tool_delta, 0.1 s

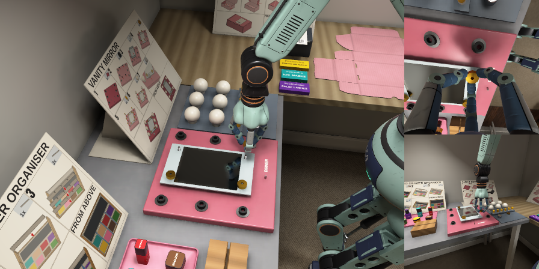R 129 758 775, 0 100 1, 85 0 -53, 20, tips 0 -17 146, 16 9 146, -16 8 146. Base. Camera 841, 0 68 73, 100 -1 0

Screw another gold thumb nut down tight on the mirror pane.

R483506506501499473485t500509496i488493494m511494494
